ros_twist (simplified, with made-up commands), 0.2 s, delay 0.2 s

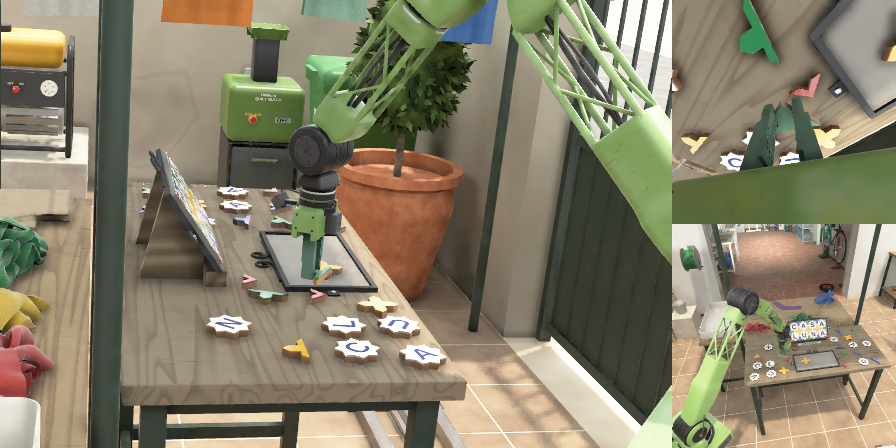R 831 -19 57, -1 0 -100, 20 -98 0, 21. Base. Camera -64 1502 699, 47 -83 -29, -85 -51 9

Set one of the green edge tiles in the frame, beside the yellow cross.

twist: {linear: {x: 0.042, y: -0.182, z: -0.007}, angular: {x: 0.02, y: 0.00, z: -1.46}}
gripper: {position: 0.009}
cmd_vel: {linear: {x: 0.000, y: 0.000}, angular: {z: 0.00}}
